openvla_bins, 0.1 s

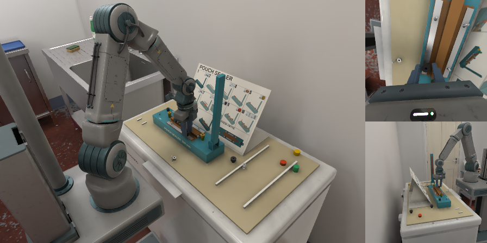R 19 41 1090, 6 81 58, 57 -51 64, 31. Base. Camera 764, -6 -81 -58

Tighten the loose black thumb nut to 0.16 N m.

128 128 128 126 95 105 71 128 128 128
